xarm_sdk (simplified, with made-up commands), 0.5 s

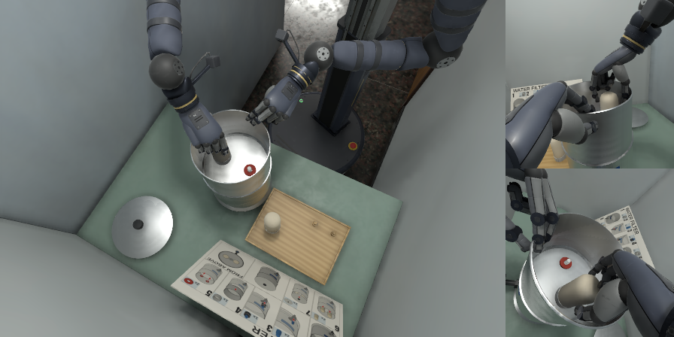R 574 54 288, 0 0 -100, 10 100 0, 35, tips 15 12 125, 15 81 125, 7 44 74, -10 40 66, -22 39 59. L 459 70 304, 65 -30 -70, -74 -47 -48, 0, tips 14 -39 124, 22 -54 126, 7 -53 125, -10 -43 56, -22 -42 51. Base. Camera 690 396 995, -18 -30 -94, -75 66 -6
right.set_servo_cartesian([573.5, 53.7, 288.3, 179.8, 0.0, 174.5])
right.set_gripper_position(309)
right.move_thumb(14.8, 12.3, 124.5)
right.move_index(14.9, 80.9, 125.4)
right.move_middle(6.6, 43.5, 73.7)
right.move_ring(-9.7, 40.3, 65.8)
right.move_little(-21.6, 39.1, 59.2)
left.set_servo_cartesian([458.6, 70.5, 303.6, -145.4, -32.0, -77.5])
left.set_gripper_position(0)
left.move_thumb(14.0, -39.1, 123.7)
left.move_index(21.8, -54.3, 126.2)
left.move_middle(6.8, -53.4, 125.0)
left.move_ring(-9.9, -42.6, 55.8)
left.move_little(-22.0, -42.0, 51.0)
base.move(0.0, 0.0, 0.0)

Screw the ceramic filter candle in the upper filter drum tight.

right.set_servo_cartesian([572.7, 54.4, 288.8, 180.3, 0.1, 174.0])
right.set_gripper_position(238)
right.move_thumb(14.8, 17.3, 124.5)
right.move_index(14.9, 74.8, 125.4)
right.move_middle(6.6, 43.5, 73.8)
right.move_ring(-9.7, 40.2, 65.4)
right.move_little(-21.4, 39.1, 58.9)
left.set_servo_cartesian([458.4, 70.8, 302.7, -145.0, -32.0, -77.5])
left.move_thumb(18.5, -60.6, 114.7)
left.move_index(19.7, -37.2, 119.2)
left.move_middle(5.9, -46.6, 121.2)
left.move_ring(-10.0, -42.8, 55.4)
left.move_little(-21.7, -42.0, 51.1)
base.move(0.2, 0.0, 0.0)
